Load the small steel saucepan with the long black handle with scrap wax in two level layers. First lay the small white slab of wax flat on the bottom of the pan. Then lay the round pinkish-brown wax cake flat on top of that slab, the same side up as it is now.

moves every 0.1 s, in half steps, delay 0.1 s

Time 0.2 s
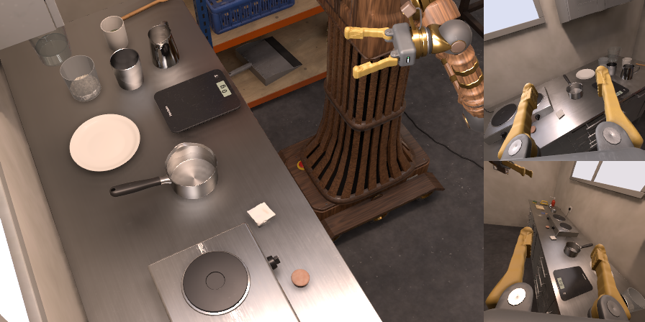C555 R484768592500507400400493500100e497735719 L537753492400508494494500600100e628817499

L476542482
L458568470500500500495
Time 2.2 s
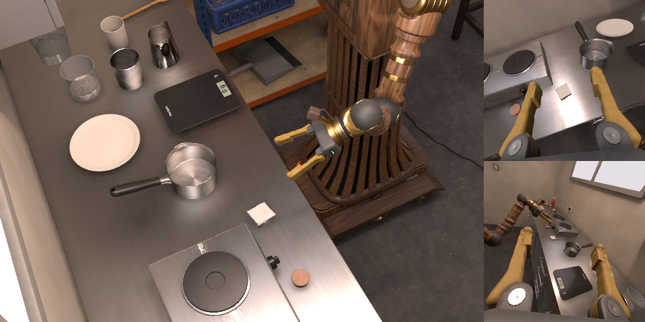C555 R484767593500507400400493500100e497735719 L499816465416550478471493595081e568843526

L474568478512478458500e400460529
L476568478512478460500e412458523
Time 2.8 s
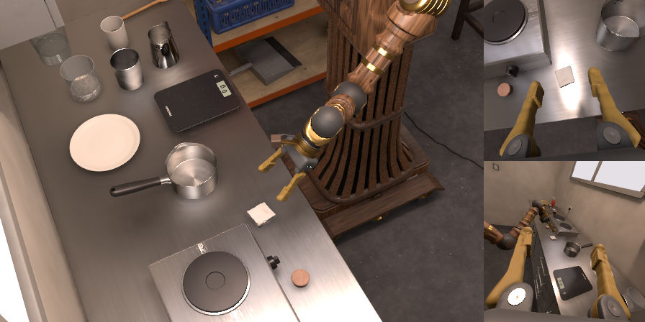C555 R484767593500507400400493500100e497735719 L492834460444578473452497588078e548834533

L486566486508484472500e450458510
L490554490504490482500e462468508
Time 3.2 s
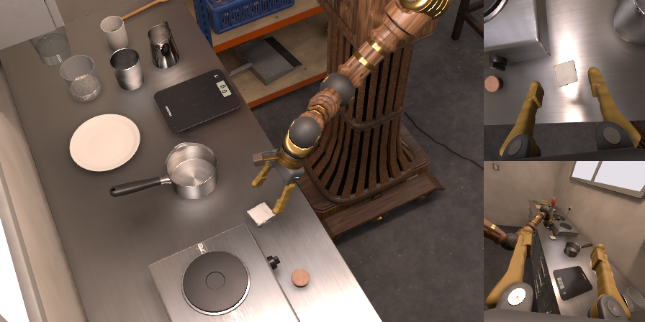C555 R484768593500507400400493500100e498735719 L489844458457586473446500584078e542830536

hold
hold
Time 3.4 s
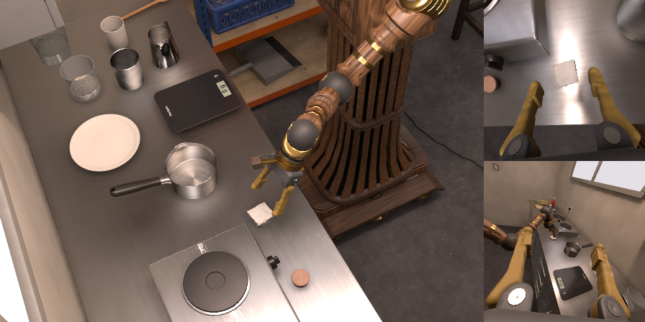C555 R484767593500507400400493500100e497735719 L489845457457586472446500584078e542830536

hold
hold
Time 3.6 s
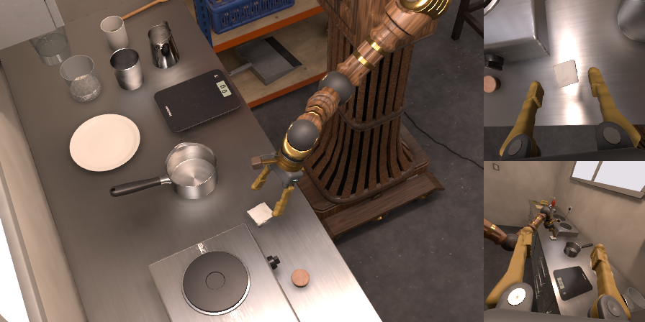C555 R484767593500507400400493500100e497735719 L489846457457586472446500584078e542830537

hold
hold
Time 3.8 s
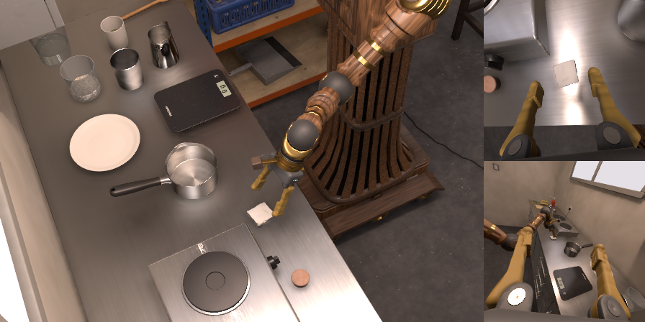C555 R484767593500507400400493500100e497735719 L489846457457586472446500584078e542830537

L506496502
hold
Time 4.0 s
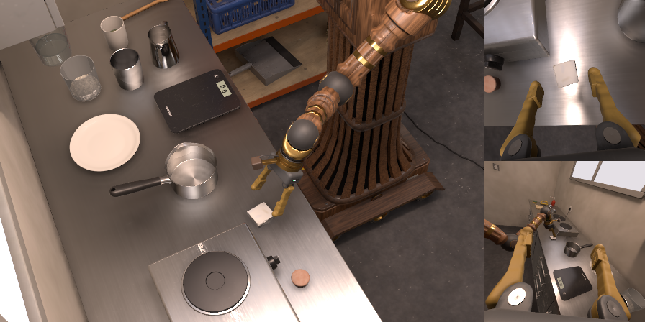C555 R484767593500507400400493500100e497735719 L489845457457586472446500584078e542830537

hold
L504496502
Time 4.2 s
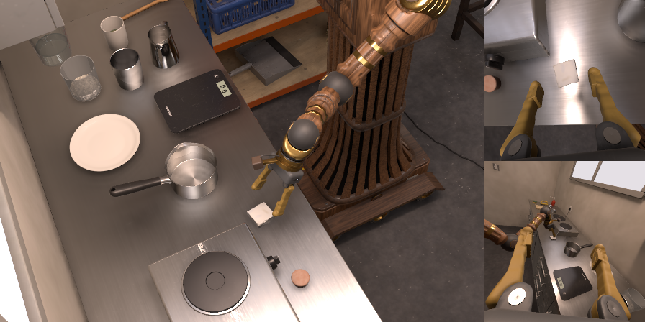C555 R484767593500507400400493500100e497735719 L489845457457586472446500584078e542830537

hold
hold
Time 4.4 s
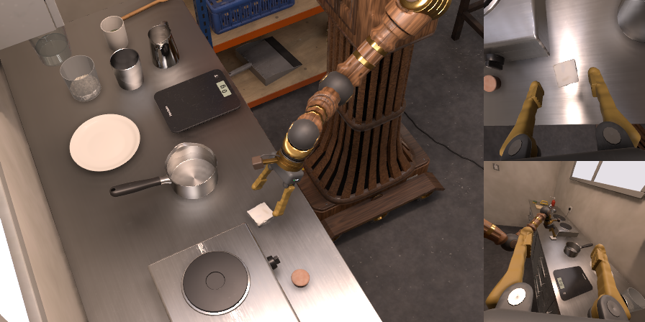C555 R484767593500507400400493500100e497735719 L489845457457586472446500584078e542830537

L498506498
L492518496e486480492
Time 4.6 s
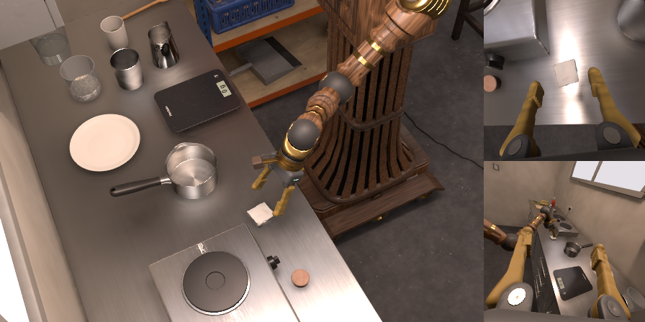C555 R484767593500507400400493500100e497735719 L489846457457586472446500584078e542830537

L486536492e480476496
L482548492e476472498
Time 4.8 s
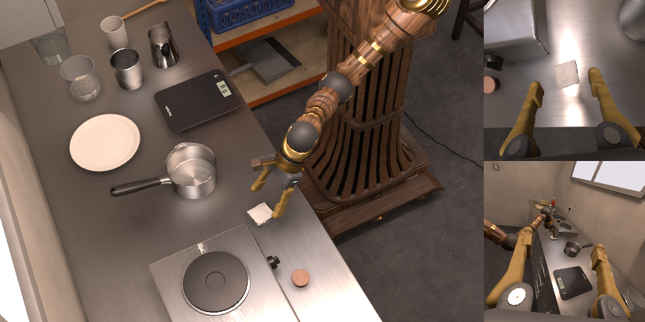C555 R484767593500507400400493500100e497735719 L487848456457586472446500584078e541829537

L484548492e478474496
L488542494500500500500e478474494
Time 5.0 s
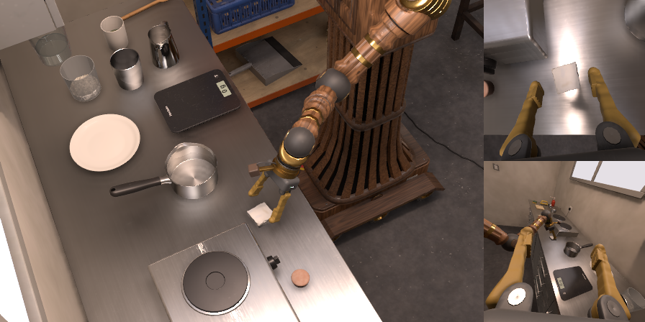C555 R484767593500507400400493500100e497735719 L485854455457586473446500584078e539828539

L494530496e482476492
R506498500 L498520500e486480490
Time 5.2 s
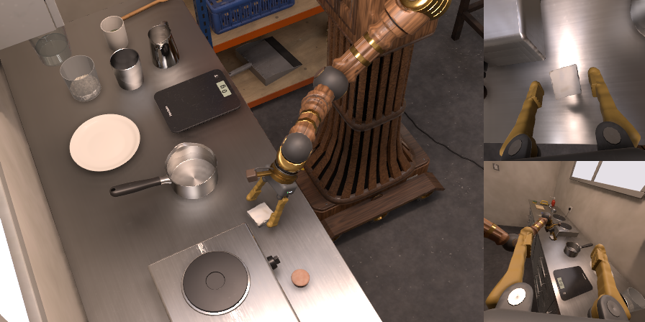C555 R484768593500507400400493500100e497735719 L485856455457586473446500584078e538827539

L500510502e490482488
hold
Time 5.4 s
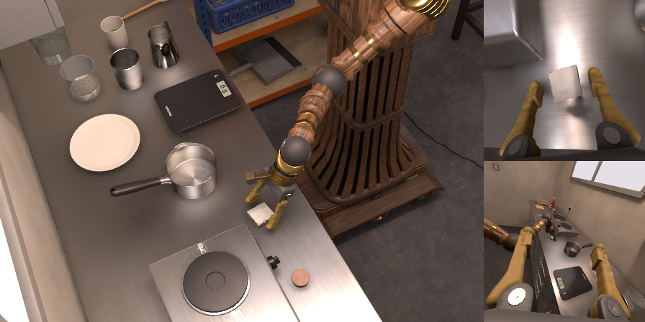C555 R484767593500507400400493500100e497735719 L484858455457586473446500584078e537826540

hold
L504498502500500500464
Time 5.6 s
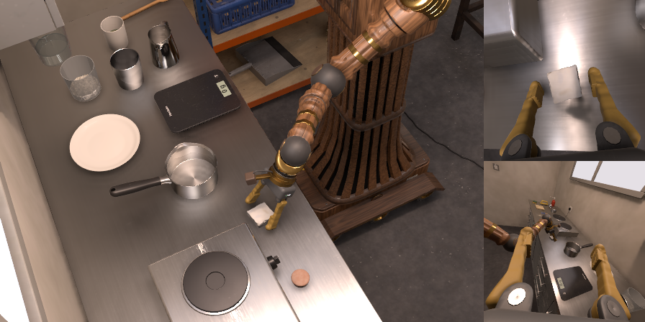C555 R484767593500507400400493500100e497735719 L484858455457586473446500584078e537826540

hold
hold
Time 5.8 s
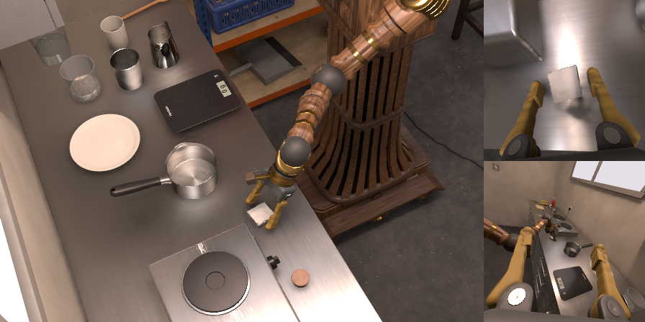C555 R484767593500507400400493500100e497735719 L484858455457586473446500584060e537826540

hold
hold
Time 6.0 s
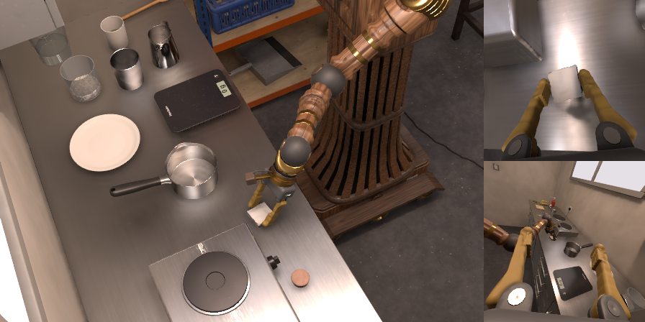C555 R484767593500507400400493500100e497735719 L484858455457586473446500584049e537826540

hold
L504496502
L502484502e486476486
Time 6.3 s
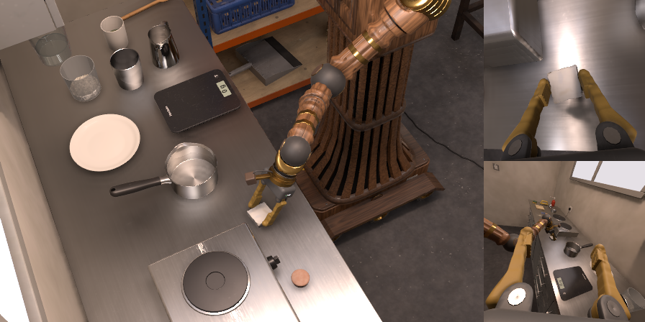C555 R484767593500507400400493500100e497735719 L484858455457586473446500584049e537826540

L498466504e476464490
L490434512e468452490
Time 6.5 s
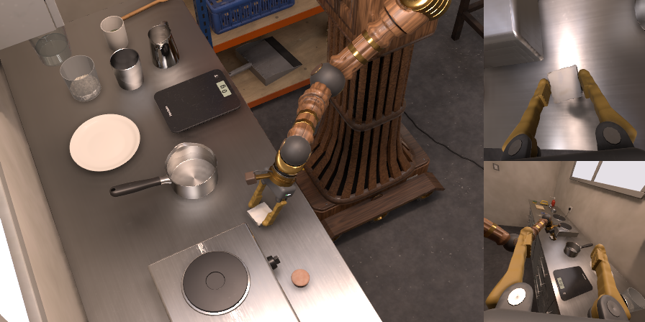C555 R484767592500507400400493500100e497735719 L484856455457586473446500584049e535824541

L480410520500502500500
L464400532500504500500
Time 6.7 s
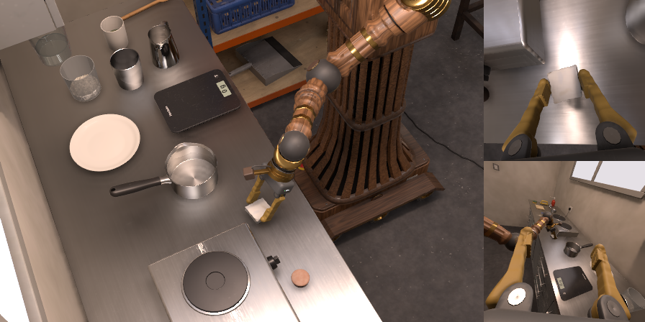C555 R484767593500507400400493500100e497735719 L482849456457586473447500585049e532821542

L446404544500508500500
L426426559500508500500
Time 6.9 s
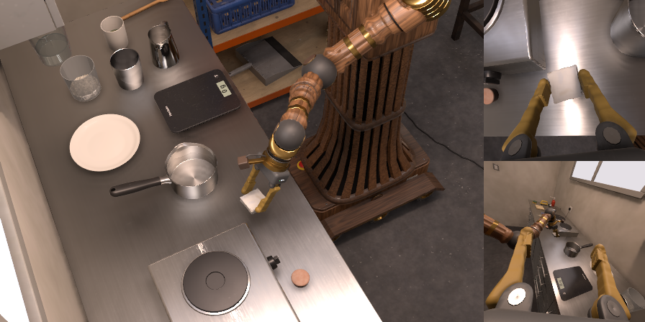C555 R484767592500507400400493500100e497735719 L478841460456586473448500586049e529816543

L413448567500508500500
L405472573500510500500
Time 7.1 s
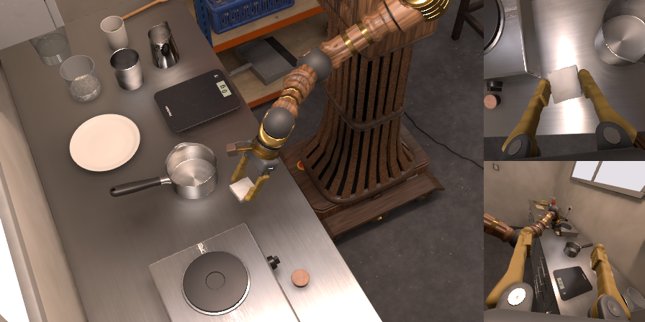C555 R484767593500507400400493500100e497735719 L468835466456586475451500587049e527813545

L403486577500510500500e482464504
L403496579500510500500
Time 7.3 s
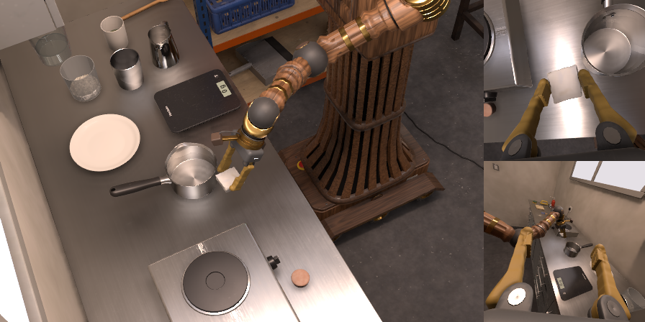C555 R484767593500507400400493500100e497735719 L459834473455586476453500589049e525810548

L405500577500508500500
L415504569
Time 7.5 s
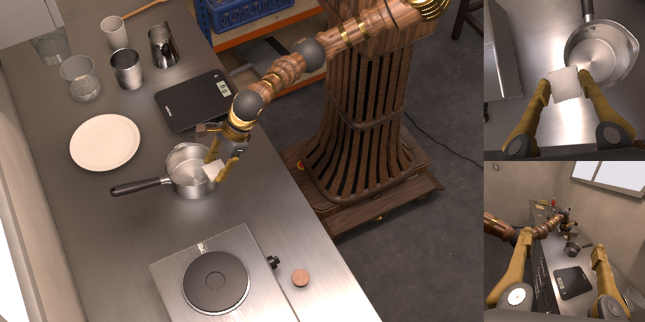C555 R484767593500507400400493500100e497735719 L453834478455587477455500589049e524808550

L428504561498504502500
L450502544
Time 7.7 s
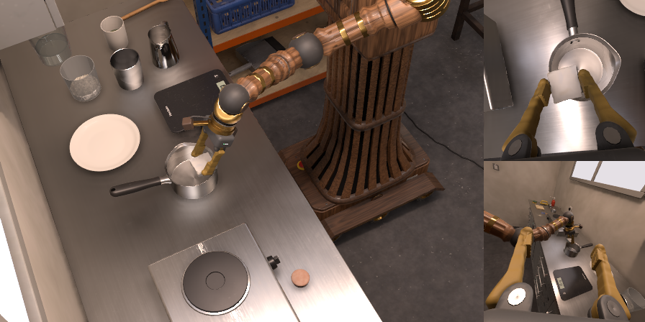C555 R484767593500507400400493500100e497735719 L445835483455586478456500590049e522805551

L468502530
L486500518
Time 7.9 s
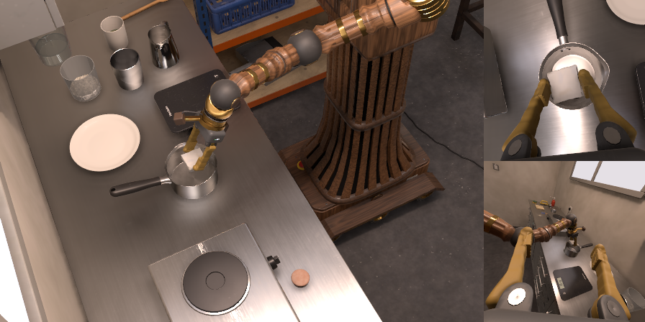C555 R484767593500507400400493500100e497735719 L442835486454586478457500590049e522804552

L498498508
hold
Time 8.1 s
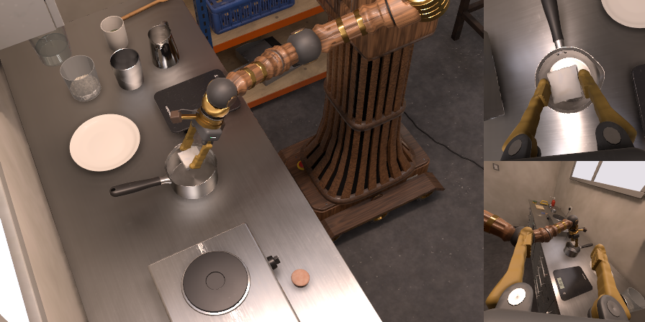C555 R484767593500507400400493500100e497735719 L440836487454586478457500590049e522804552

hold
L504508502
L502524500
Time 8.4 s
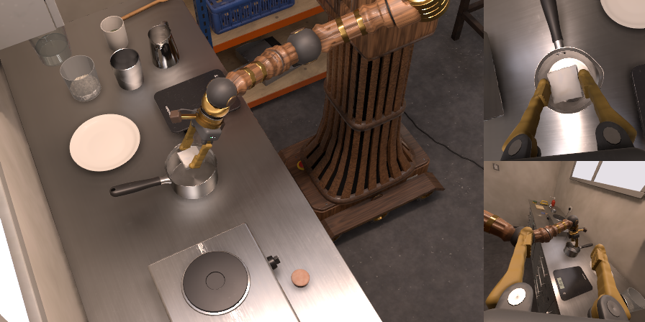C555 R484767593500507400400493500100e497735719 L440836487454586478457500590049e522804552

L498548500
L496564498
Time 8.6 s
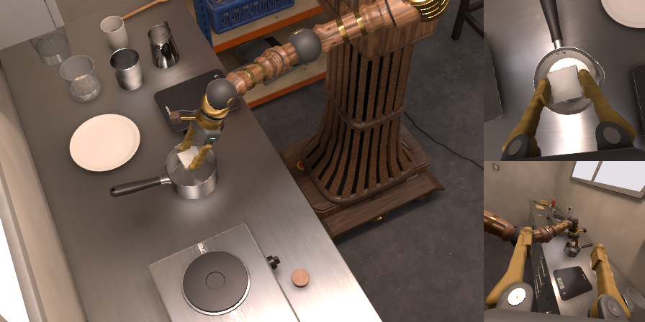C555 R484767593500507400400493500100e497735719 L440840486454586478457500590049e522805552

L498568496e504488454
L502564496e504484456
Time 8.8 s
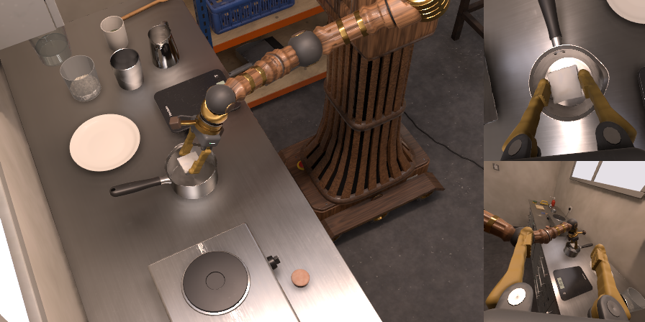C555 R484767593500507400400493500100e497735719 L439844486454586478457500590049e523806550

L504552500
L508538500498498502500
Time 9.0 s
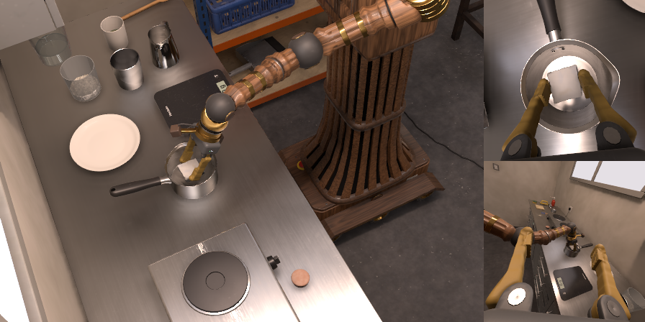C555 R484767592500507400400493500100e497735719 L438851486454586478457500590049e523806550

L512524496
L512512494
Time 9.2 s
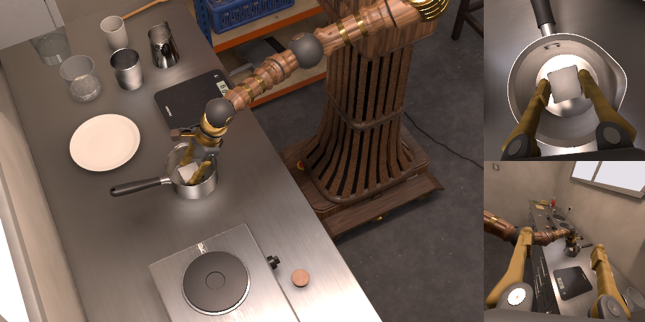C555 R484767593500507400400493500100e497735719 L438856486454586478457500590049e523807550

L512500494
hold
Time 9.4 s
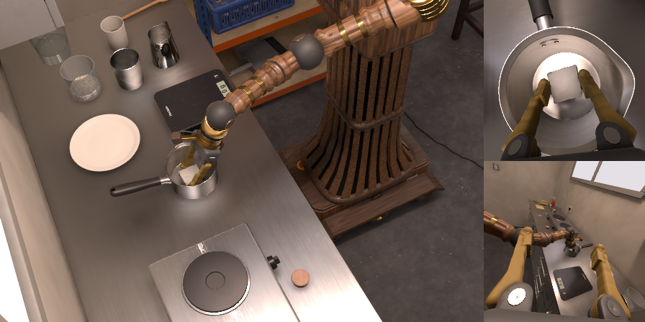C555 R484767593500507400400493500100e497735719 L438856486454586478457500590049e523807550

hold
L512488494498498502500
hold
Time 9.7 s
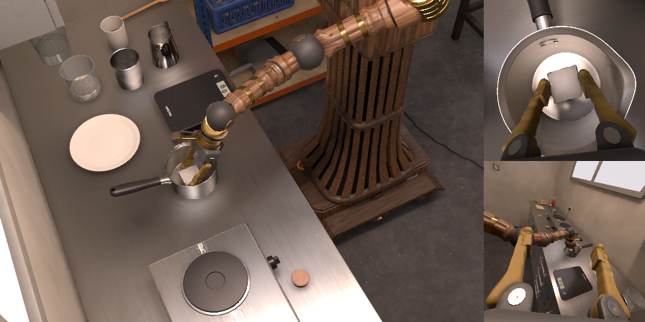C555 R484767593500507400400493500100e497735719 L438856486454586478457500590049e523807550

hold
hold
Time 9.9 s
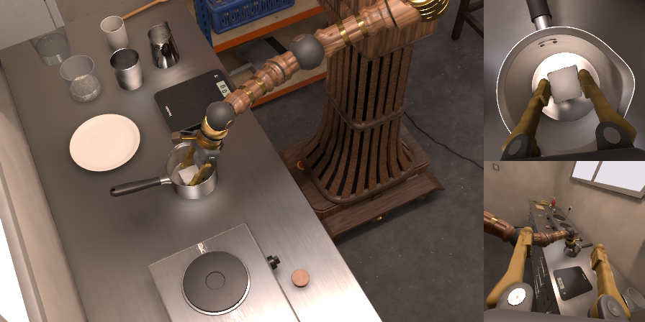C555 R484767593500507400400493500100e497735719 L438856486454586478458500591049e523807550

L512488496498498502500
hold
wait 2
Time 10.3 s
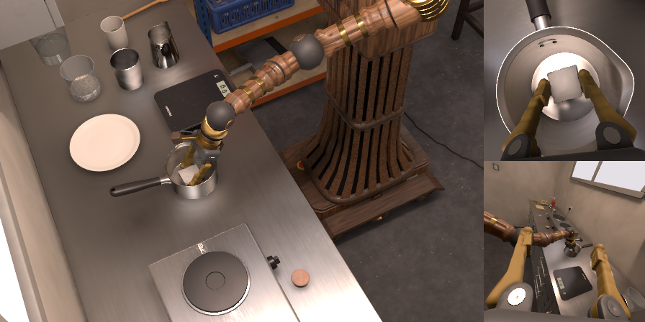C555 R484767593500507400400493500100e497735719 L438856487454586478458500591049e523807550

L512488494498498502513
hold
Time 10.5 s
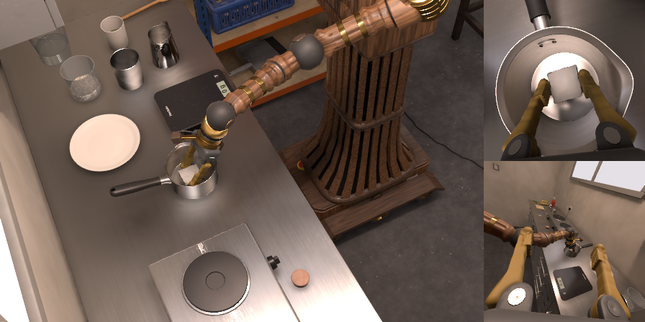C555 R484767593500507400400493500100e497735719 L438856487454586479458500591051e523807550

hold
L512488492498496502500
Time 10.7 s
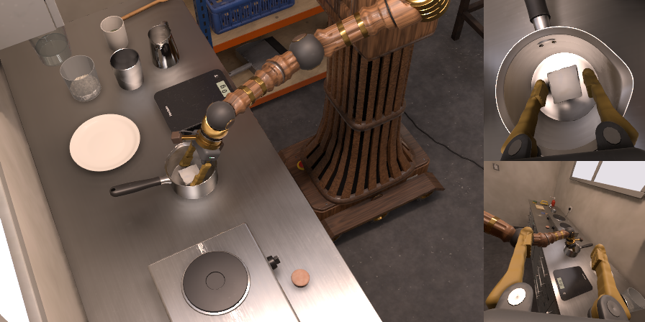C555 R484767593500507400400493500100e497735719 L438857487454586479458500591062e523807550

hold
hold
